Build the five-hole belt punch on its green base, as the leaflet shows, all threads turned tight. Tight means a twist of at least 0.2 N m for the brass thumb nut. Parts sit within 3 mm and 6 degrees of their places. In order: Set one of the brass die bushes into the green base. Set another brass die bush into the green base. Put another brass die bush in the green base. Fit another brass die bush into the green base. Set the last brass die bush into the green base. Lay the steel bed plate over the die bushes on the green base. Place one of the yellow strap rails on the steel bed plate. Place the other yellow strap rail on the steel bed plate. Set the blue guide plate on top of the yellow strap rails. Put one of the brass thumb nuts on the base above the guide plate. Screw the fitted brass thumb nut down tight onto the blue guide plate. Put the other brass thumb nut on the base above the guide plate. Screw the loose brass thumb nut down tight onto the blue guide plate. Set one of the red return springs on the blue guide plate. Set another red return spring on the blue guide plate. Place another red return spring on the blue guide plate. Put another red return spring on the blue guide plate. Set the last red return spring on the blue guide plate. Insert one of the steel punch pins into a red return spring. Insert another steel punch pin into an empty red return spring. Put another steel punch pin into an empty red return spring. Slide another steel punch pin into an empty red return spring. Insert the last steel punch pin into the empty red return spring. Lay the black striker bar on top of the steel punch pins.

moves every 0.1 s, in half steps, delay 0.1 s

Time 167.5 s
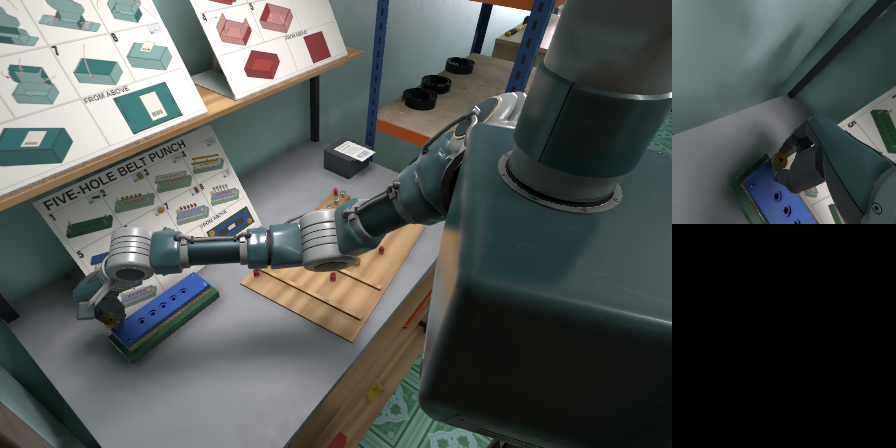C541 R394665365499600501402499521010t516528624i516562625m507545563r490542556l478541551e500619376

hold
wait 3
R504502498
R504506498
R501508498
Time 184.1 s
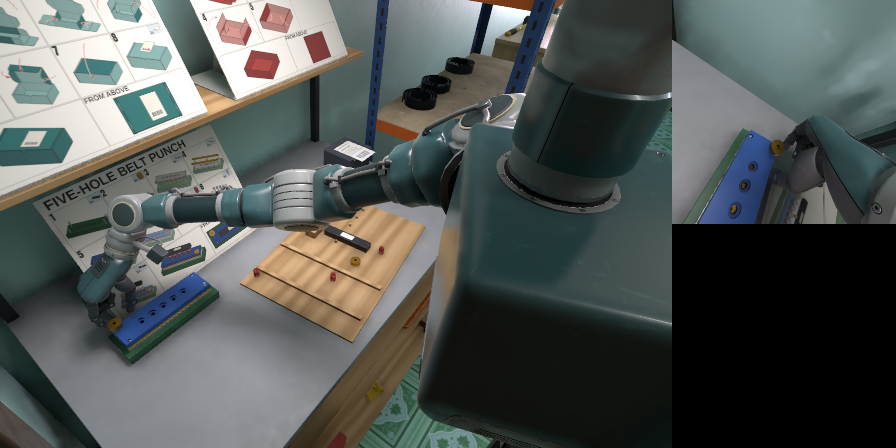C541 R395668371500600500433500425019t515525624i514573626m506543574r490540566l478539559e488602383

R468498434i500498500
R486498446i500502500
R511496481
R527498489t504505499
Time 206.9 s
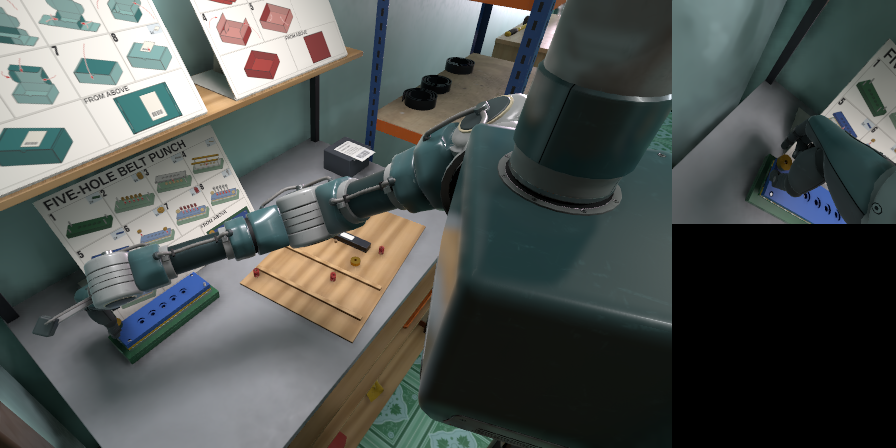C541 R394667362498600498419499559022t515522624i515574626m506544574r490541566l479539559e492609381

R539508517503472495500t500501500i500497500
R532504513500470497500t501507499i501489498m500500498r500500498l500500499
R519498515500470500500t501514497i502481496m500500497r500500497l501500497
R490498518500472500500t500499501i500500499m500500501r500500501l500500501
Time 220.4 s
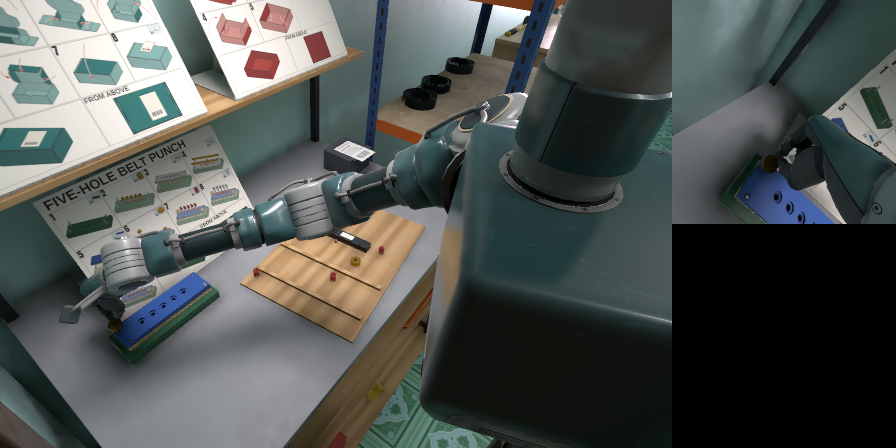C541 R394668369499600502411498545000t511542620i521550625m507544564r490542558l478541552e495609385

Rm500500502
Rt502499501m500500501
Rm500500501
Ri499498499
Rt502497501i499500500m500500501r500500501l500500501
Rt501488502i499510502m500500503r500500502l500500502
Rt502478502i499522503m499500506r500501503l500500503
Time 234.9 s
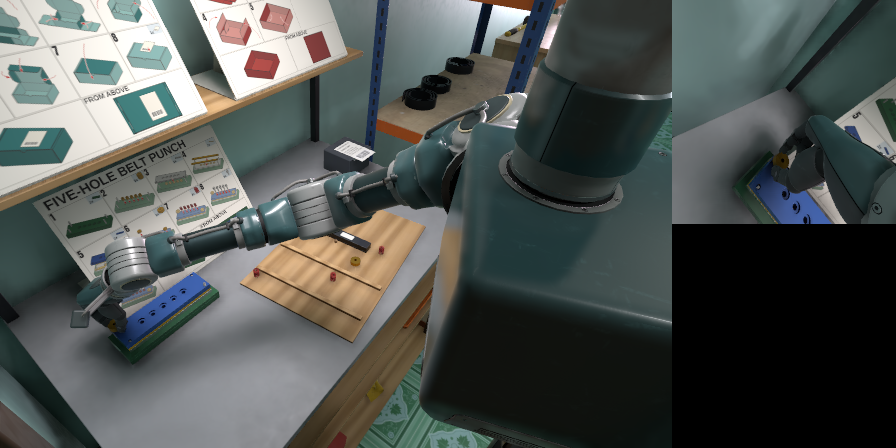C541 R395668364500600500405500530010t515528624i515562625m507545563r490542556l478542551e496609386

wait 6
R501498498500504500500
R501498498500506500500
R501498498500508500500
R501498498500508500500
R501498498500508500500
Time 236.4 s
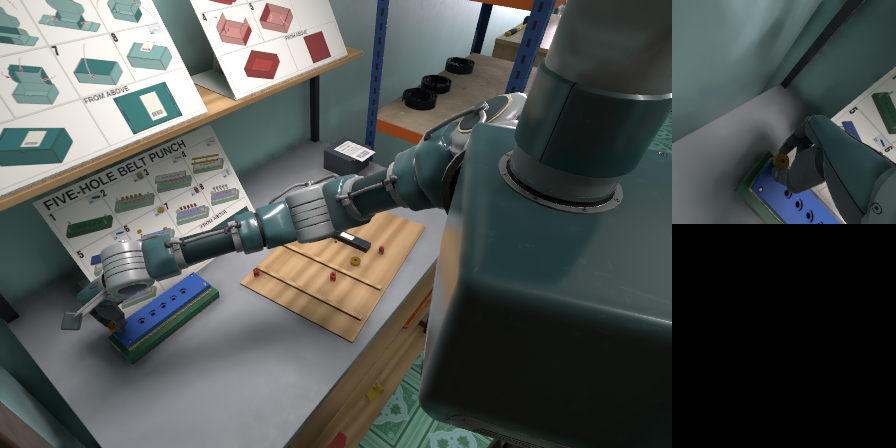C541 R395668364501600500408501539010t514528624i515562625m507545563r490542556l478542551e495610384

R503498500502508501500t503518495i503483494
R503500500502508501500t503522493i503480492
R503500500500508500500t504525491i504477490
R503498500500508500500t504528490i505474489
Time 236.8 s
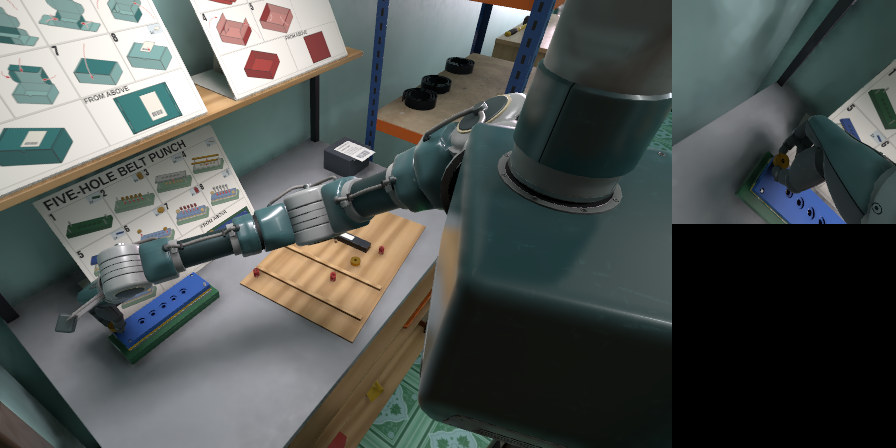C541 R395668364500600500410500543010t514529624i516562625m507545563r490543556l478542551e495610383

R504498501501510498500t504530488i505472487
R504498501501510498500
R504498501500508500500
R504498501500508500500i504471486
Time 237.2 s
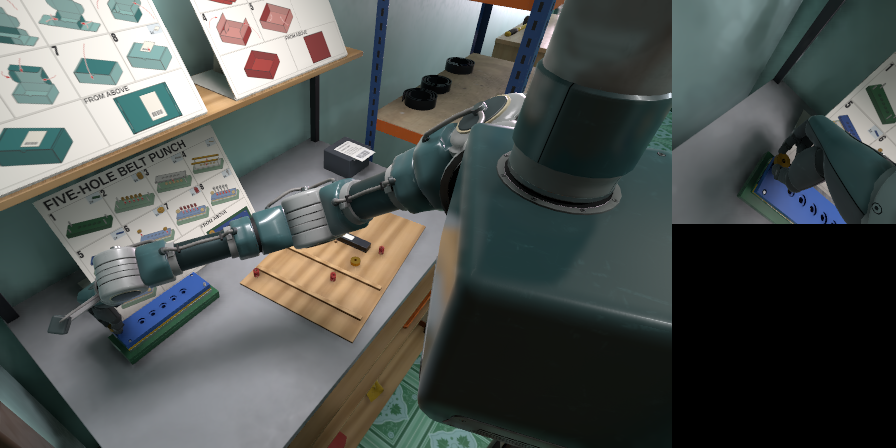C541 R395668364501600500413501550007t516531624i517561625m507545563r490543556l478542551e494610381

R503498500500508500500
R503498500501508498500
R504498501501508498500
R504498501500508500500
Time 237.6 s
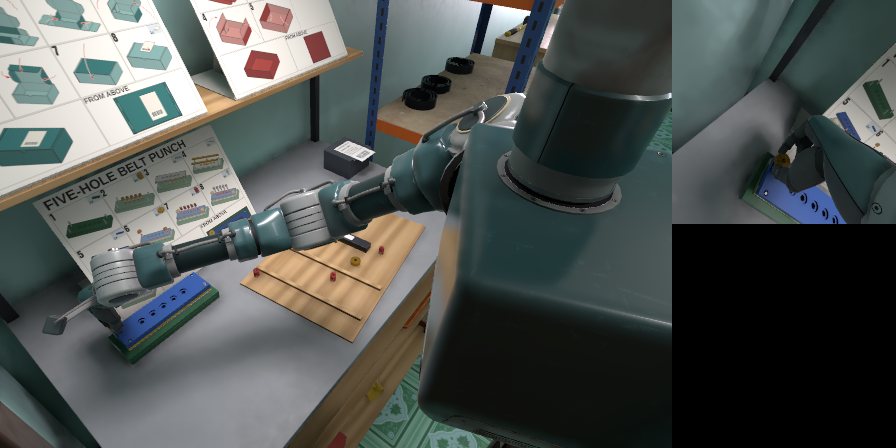C541 R395668364501600499416501554007t515531624i517561625m507545563r490543556l478542551e493610380

R505498503502510501500
R506500502502510501500
R506500502501508498500t505529488
R505498503501508498500
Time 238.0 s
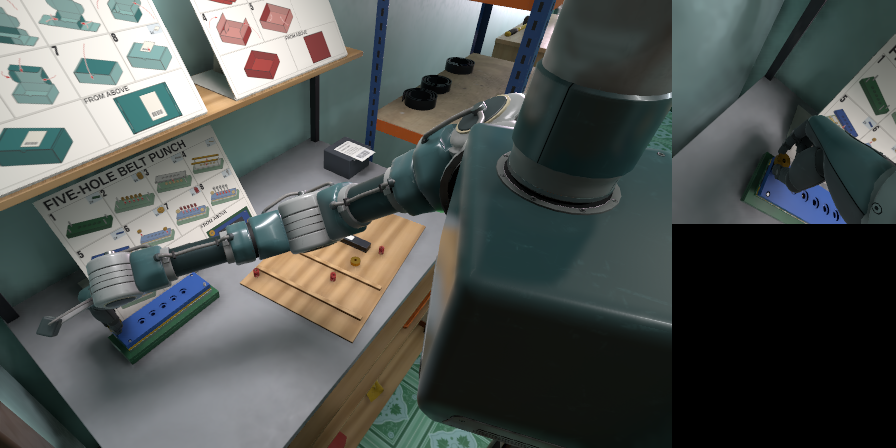C541 R394668364500600500419500559007t514531624i517561625m507545563r490543556l478542551e493611379

R505500503501508498500
R506500502500508500500
R506498502500506500500
hold
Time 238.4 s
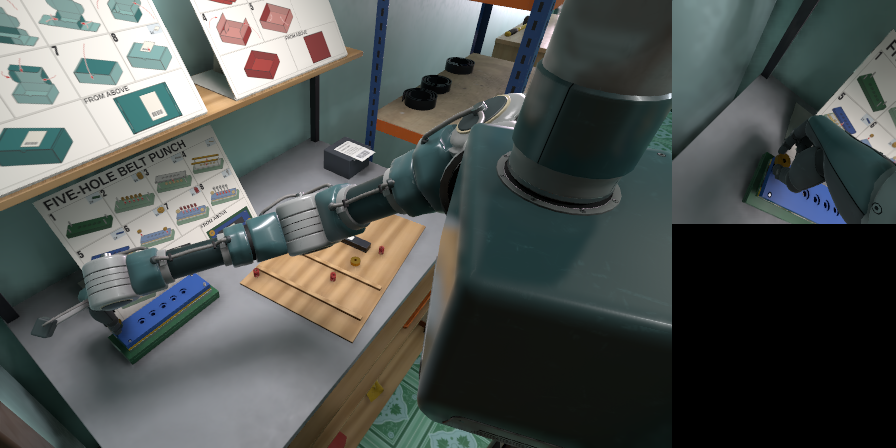C541 R394668364500600500422500563007t514531624i517561625m507545563r490543556l478542551e492611377

Rt507528488i504472487
hold
Rt505519493i502481492
R505500503t500504499i500495499
Rt499499500i500501500
Rt499499500
Rt499499500i500501500
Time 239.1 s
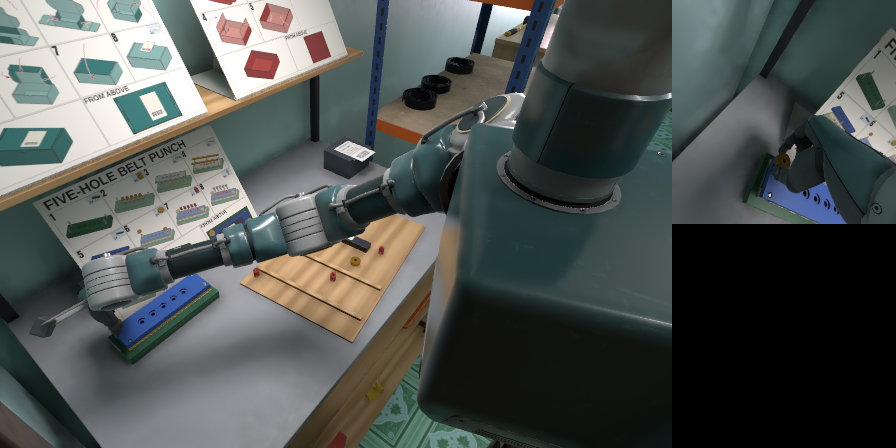C541 R394668364500600500423500564008t515530624i517562625m507545563r490543556l478542551e492611377

Rt499498500i500501500
Rt500493500i500506500m500499503r500499502l500499501
Rt500488500i499513500m500499506r500497503l500500503
Rt501490500m499500506r500499505l500499503
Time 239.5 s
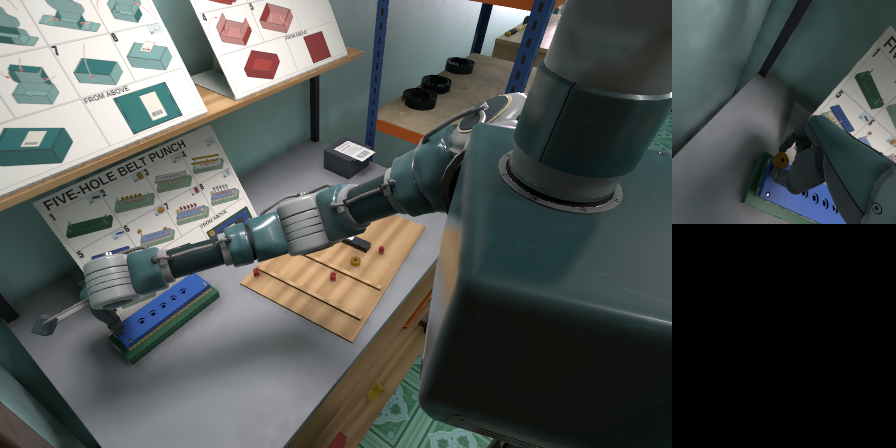C541 R395668365500600500423500564014t514526624i517566625m507544564r490543556l478542551e492611377

Rt501496500i499505500m499500506r500499503l501498506
Rm500500505r500500502
Rm500500504r500500502l500500503
Rr500500502l500500502
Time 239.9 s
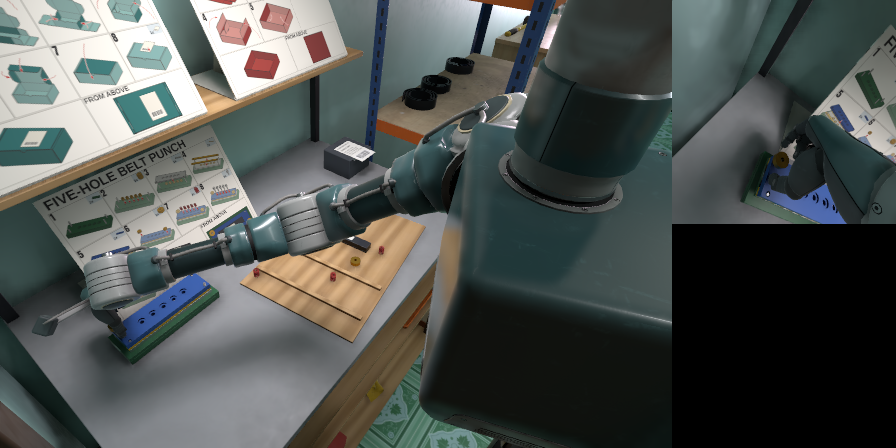C541 R395668364500600500423500564027t515518624i516576626m506544572r490541561l478539557e492611377

Rm500500501r500500502
Rr500500502
Rr500500502l501500501
Rr500500502
hold
Rr500499501
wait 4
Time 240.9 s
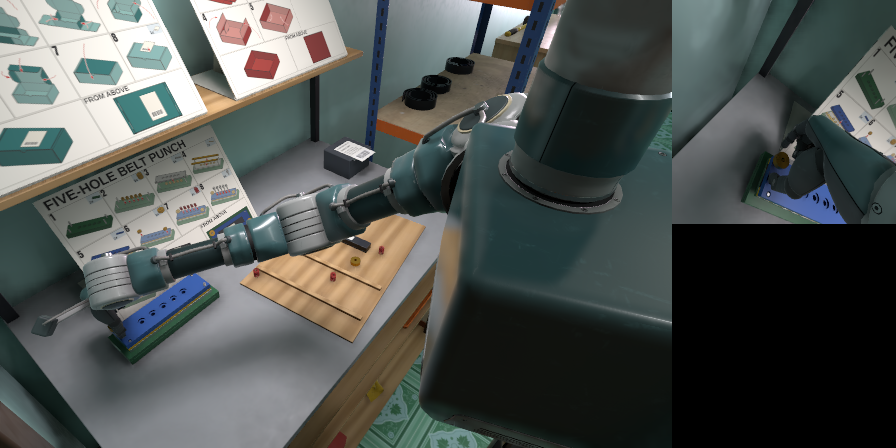C541 R395668364500600500423500564027t515518624i516576626m506544574r490540566l479539560e492611377

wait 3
R502498497500486500500
R502498497500472500500
R501498498500466500500
R501498498500466500500
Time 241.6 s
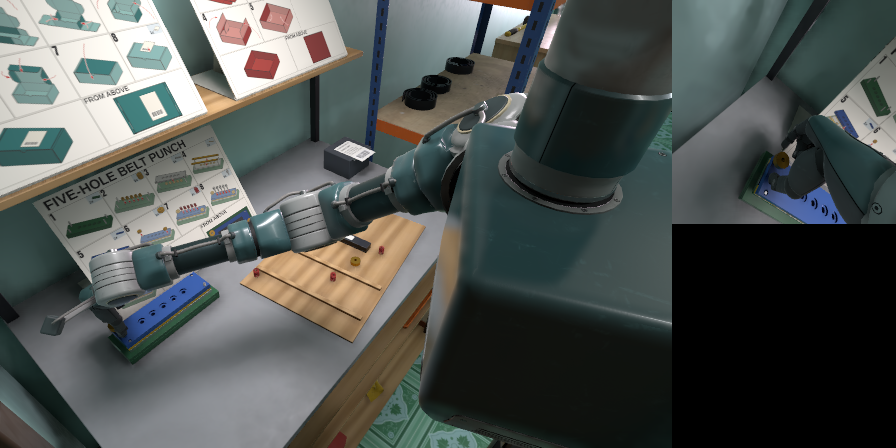C541 R395668364501600500416501554027t515518624i516576626m506544574r490540566l479539560e493611379

R500498497500466500500
R501498498500466500500
R501498498500466500500
R501498498499468502500
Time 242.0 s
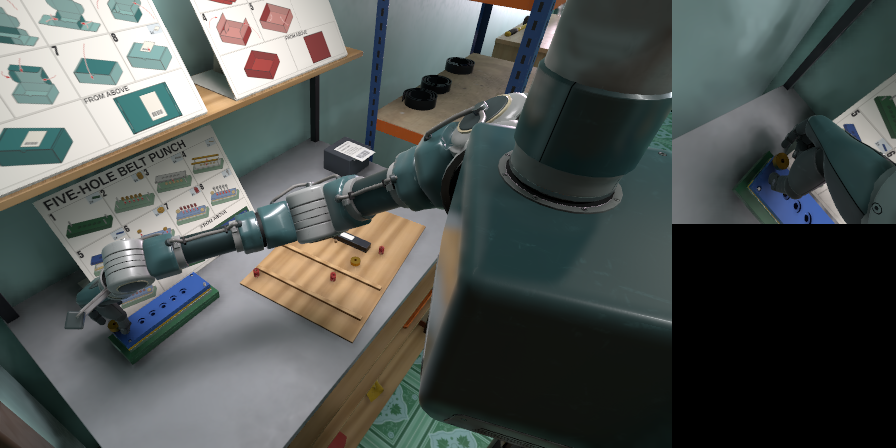C541 R395668364501600500405501531027t515518624i516576626m506544574r490540566l479539560e495610384

R501498496499468502500
R502498497502466501500
R501498498502466501500
R501498498500470500500e496482517
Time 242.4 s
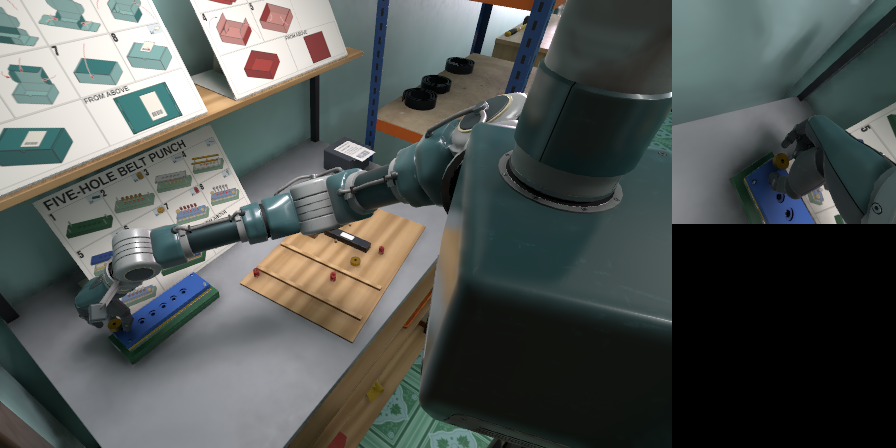C541 R395668364501600500400500507027t515518624i516576626m506544574r490540566l479539560e497608388

R501498498500482500500
R501498498500492500500
hold
hold
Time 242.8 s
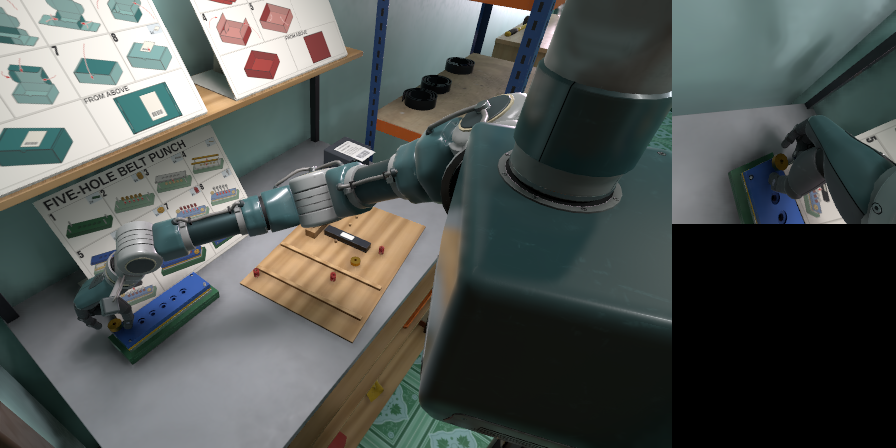C541 R395668364500600500400500495027t515518624i516576626m506544574r490540566l479539560e496606391

hold
hold
R502500497
R503500495
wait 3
Rt500504500i500495500
hold
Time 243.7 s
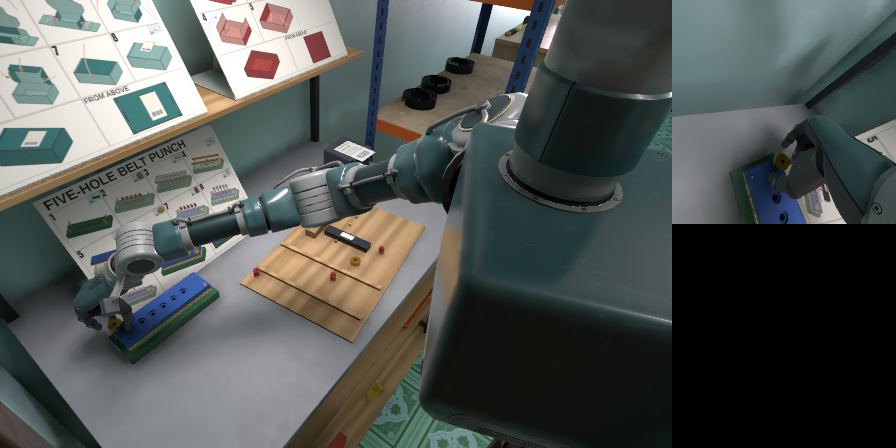C541 R395668364501600500400501495027t515518624i516576626m506544574r490540566l479539560e496606391

Rt500504500i500495500
Rt500504500i500495500
Ri500495500
Rt500503500i500495500
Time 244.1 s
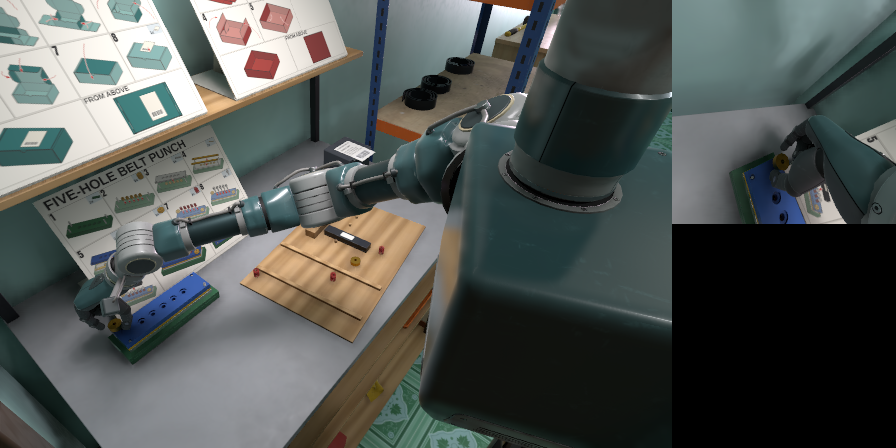C541 R395668364501600500400501495019t515523624i516570626m506544574r490540566l479539560e496606391

Rt500504500i500495500
Ri500494500
Rt500504500i500494500
Rt499500500i500498500
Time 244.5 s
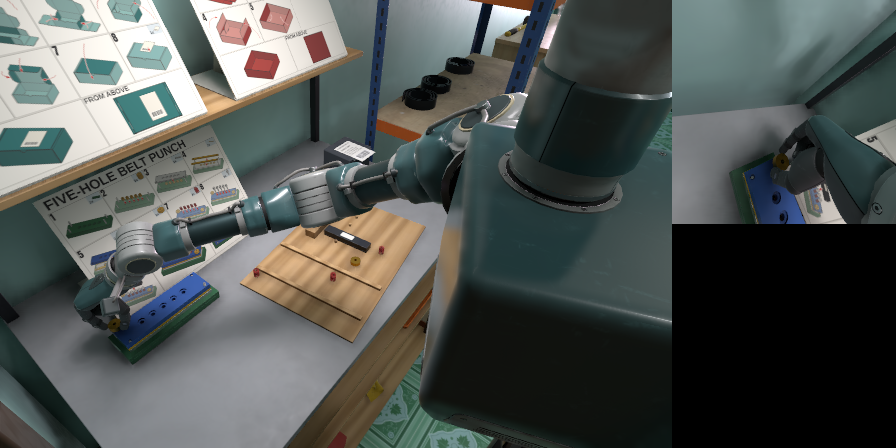C541 R395668364501600500400501495013t515526624i516563626m506544574r490540566l479539560e496606391

Rt501512497i502487496m500500499r500501499l500500499
Rt502524492i504476490m500500497r500500497l500500497
Rt503532487i506469484l501500497
Rt503531488m500500497r500500497
Rt504532488i506470485m500500497r500500497l501501498
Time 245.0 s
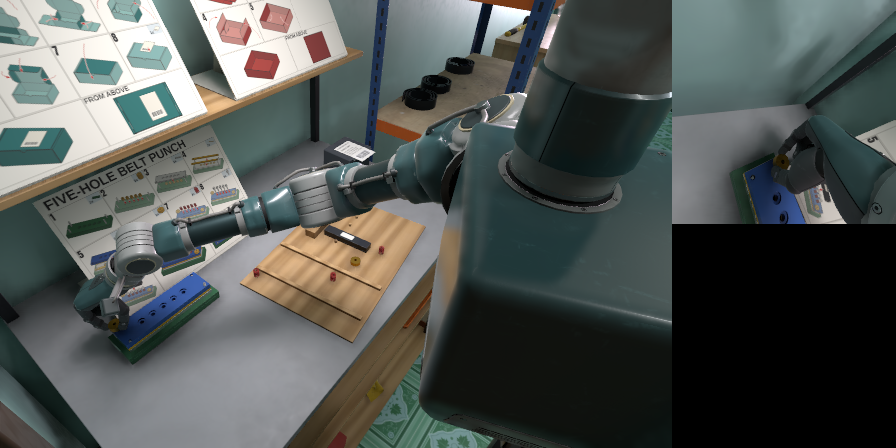C541 R395669364501600500400501495009t515528624i516560625m506544571r490540563l479539557e496606391

Rt505531488m500500497l500500498
Rm500500497r500500497l500500498
R502498504m500500497l500500498
R502498501m500500497r500501497l500501498
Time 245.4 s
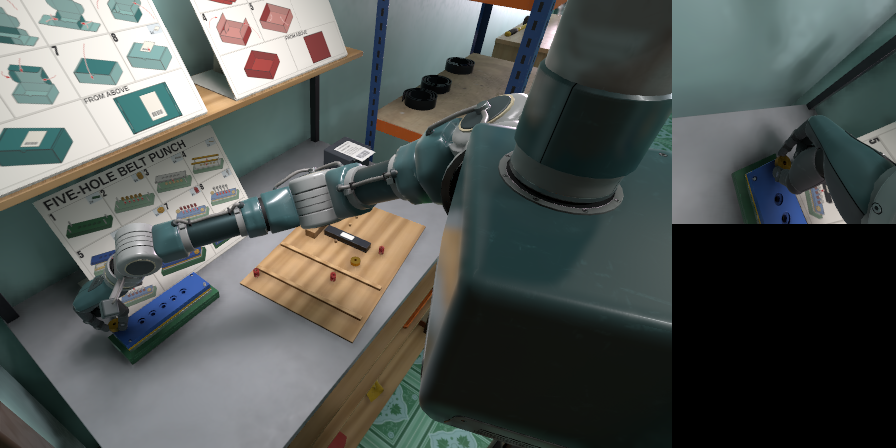C541 R395669363501600500400501495008t513528624i516558624m507544568r490540561l479540555e496606390

hold
Rm500500497r500501498l500501498
hold
R502498501
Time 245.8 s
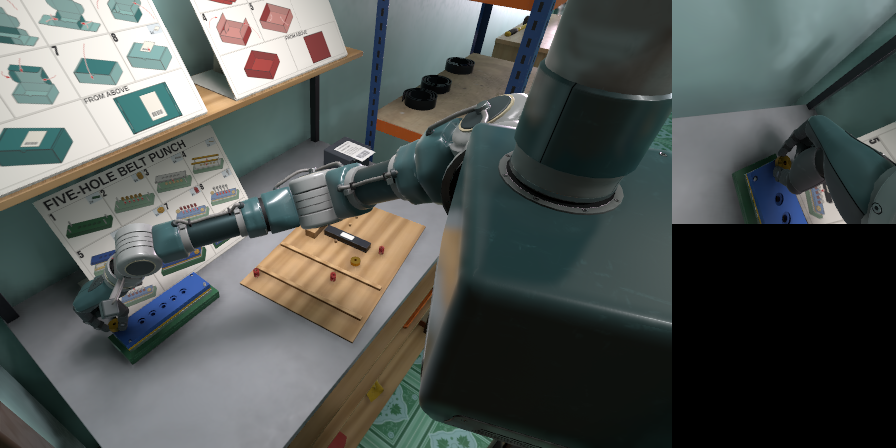C541 R395669363501600500400501495007t512529624i516558624m507544564r490541557l478541552e496606390

Rm500501499r500501499l500501499
R502498501
R502498501
Rr499502499
R502498501
hold
R503498500
hold
R502498501
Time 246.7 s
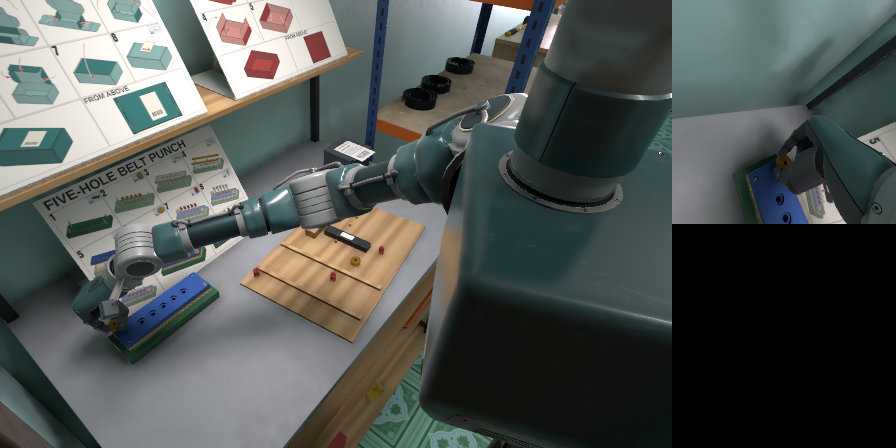C541 R395669362501600500400501495007t511529624i516557624m507545563r490543555l478542551e496607390

hold
hold
R500498500
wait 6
R502498501500502500500
R502498501500506500500
R502498501500508500500
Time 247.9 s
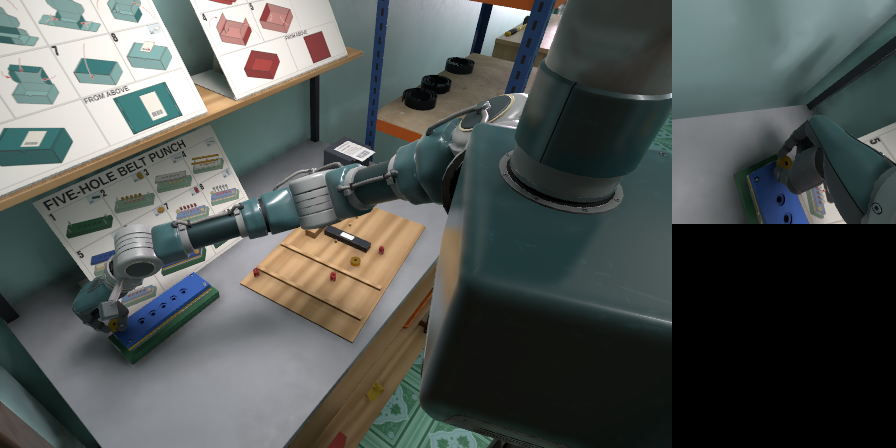C541 R395669362501600500400501496007t511529624i516556624m507545563r490543555l478542551e496607390

R502498501500508500500
R502498501502508501500
R502498501502508501500
R502498501500508500500
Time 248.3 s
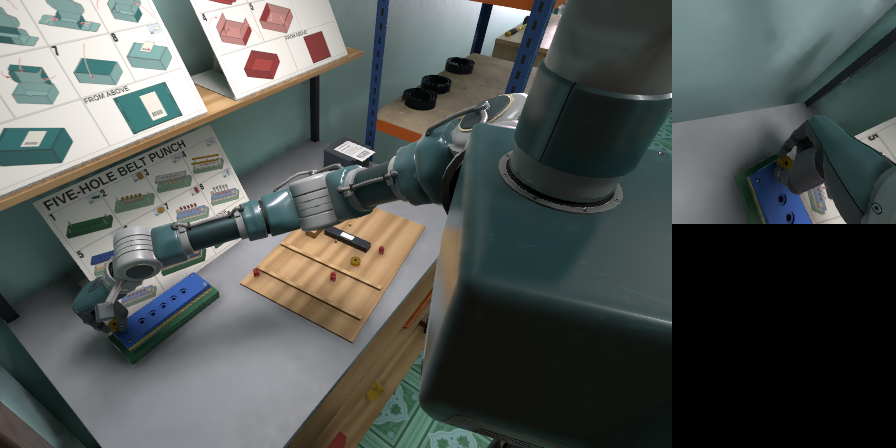C541 R395669362500600500400500501006t510529624i516556624m507545563r490543555l478542551e496607389

R502498501500510500500
R502498501500510500500
R502498501501508498500
R502498501501508498500
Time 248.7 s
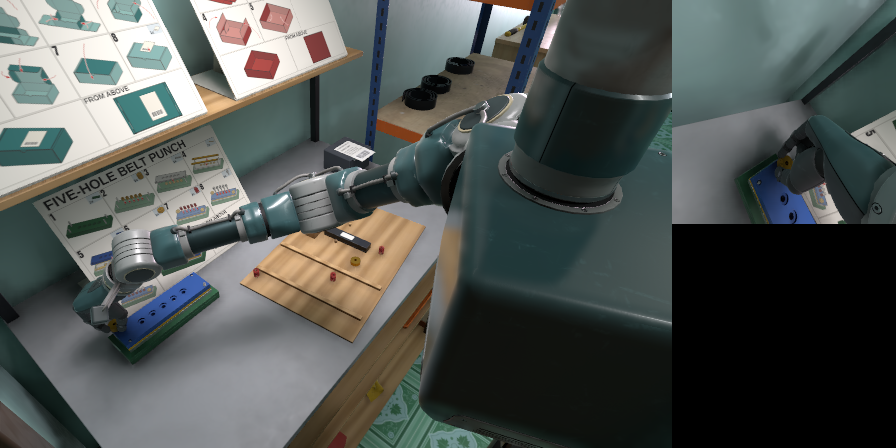C541 R395669362500600499400500506006t509529623i516556624m507545563r490543555l478542551e497608389

R503498502502510501500
R501498508502510501500t503524490i504483491
R500498507502508501500t502523490
R501500506501508498500t499494502i498514506m499498512r500497511l501497509
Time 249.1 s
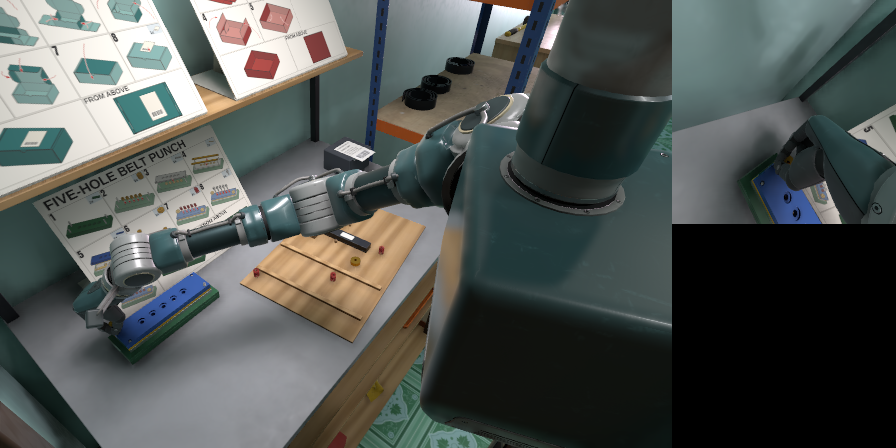C541 R395668361500600499401500513000t516538622i518544619m507545563r490543555l478542551e496609388

R501500506501508498500t499495502i498510506
R501500506502510501500
R501502506502510501500i498506504
R501502506501508498500t500504499i499504502
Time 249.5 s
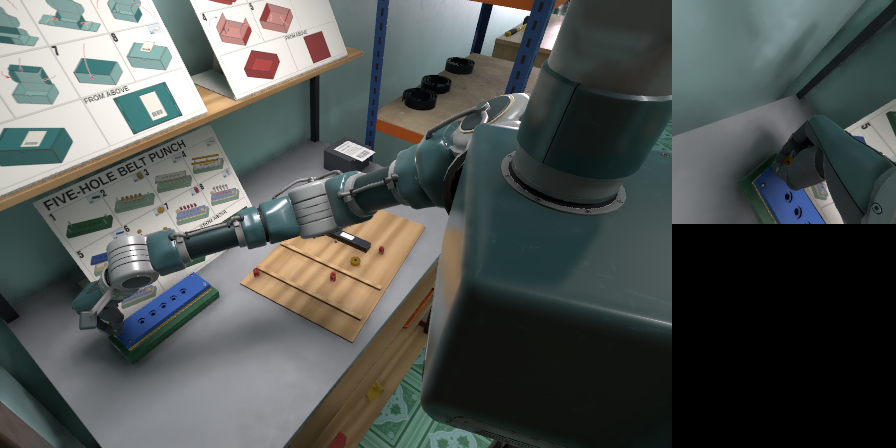C541 R395668361500600499402500518000t515533624i518546623m506543574r490540566l479539560e496609387

R501500498500500500500t501518495i501493497m500500498r500500498l500500498
Rt503529489i504483490m501500497r500500497l501500497
Rt504531486i505478486m501500497
Rt504530486i505477486m500500497r500500497l501501497
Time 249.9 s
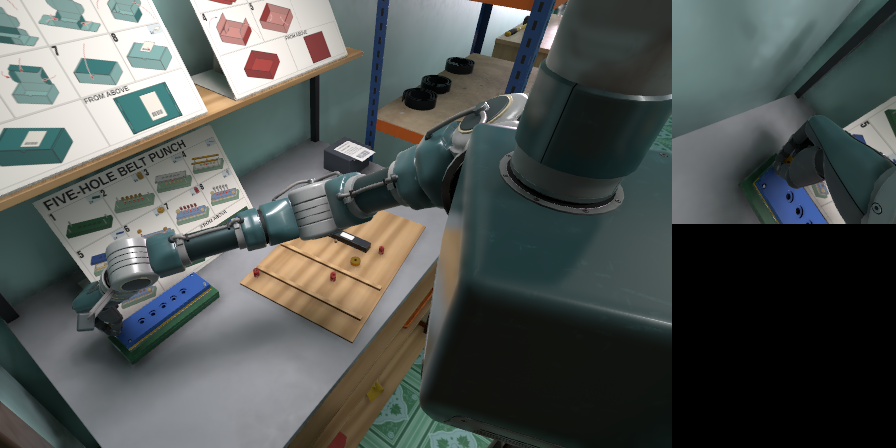C541 R395668361500600499402500520000t515537624i518546623m506543573r490540565l478539559e496609386

Rm500500497r500500497
R502498501m500500497l500500498
Rt504524490i504483490m500500499
Rt502506498i500502499m500500502r500500502l501500502
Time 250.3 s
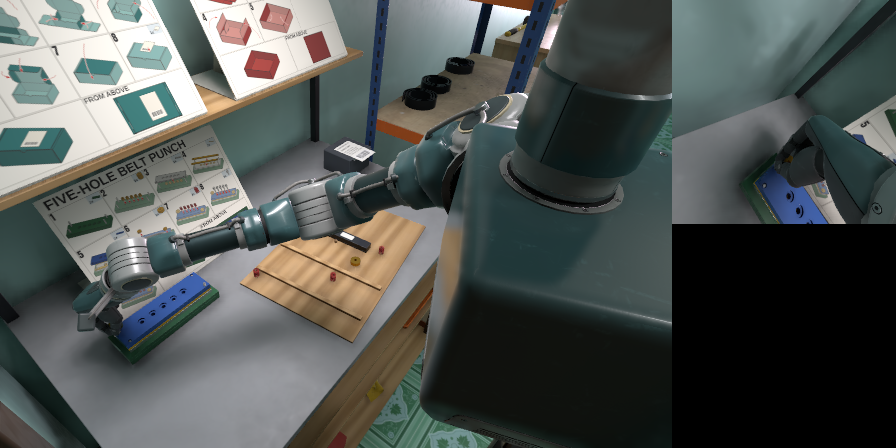C541 R395668361500600499402500520000t514538624i518546623m506543569r490540561l479540555e496609386

Rt501486501i498519502m500500505r500500504l501499503
Rt501479501i498523502m500500505r500500504
Rt500481501i497527503m500500502l500500502
Rt500491500i498520501m500500501r500500502
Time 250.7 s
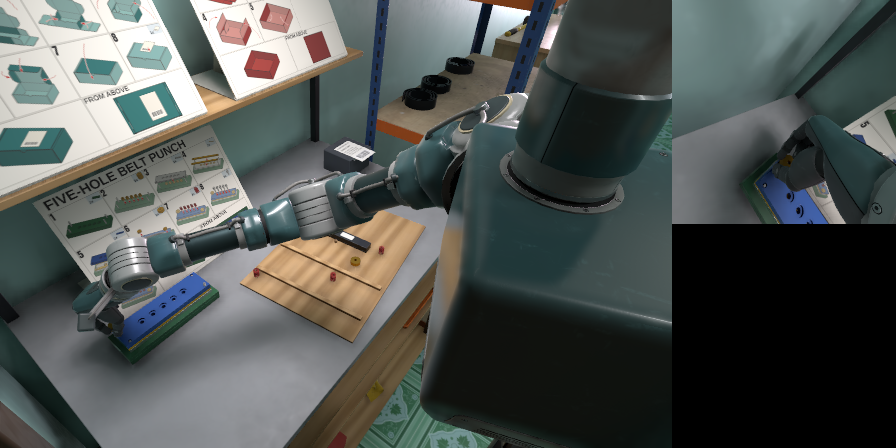C541 R395668361500600499402500520009t515527624i516559624m506543573r490540564l479539558e496609386

Ri499508501l500500501
Ri500501500l500500501
hold
hold
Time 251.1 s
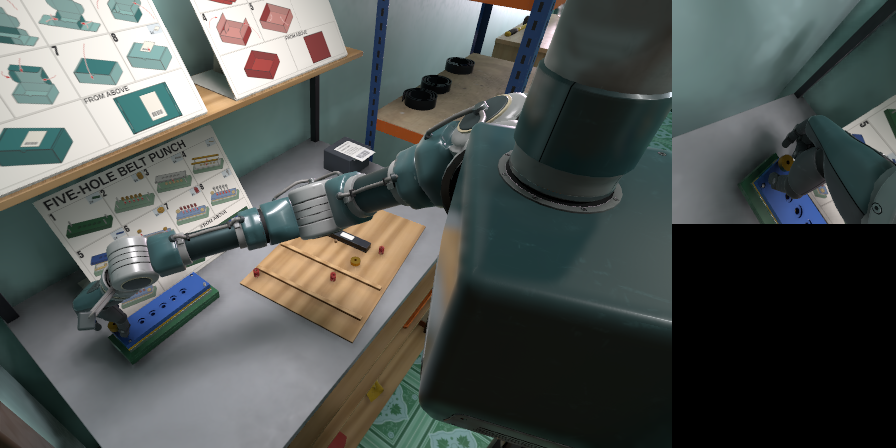C541 R395668361500600499402500520027t515518624i515577626m506543574r490540566l479539559e496609386

Ri500499500
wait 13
R501498498
hold
hold
R501498498500488500500
R501498498500478500500
R500498500502474501500
